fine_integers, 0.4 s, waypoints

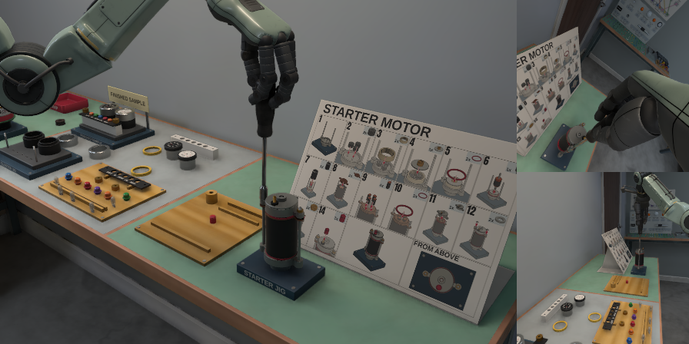R 679 147 330, 0 1 -100, 84 -55 -1, 15, tips 19 49 148, 29 78 151, 5 88 150, -16 64 143. Base. Camera 764 -689 580, -10 90 -42, 99 11 -1
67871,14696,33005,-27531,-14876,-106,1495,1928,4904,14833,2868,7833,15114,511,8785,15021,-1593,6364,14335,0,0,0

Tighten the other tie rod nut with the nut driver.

68249,14719,33072,-29269,-11370,26,52,1983,5804,14452,2847,7655,15046,555,8071,14832,-1626,6336,14334,11,-1,-4
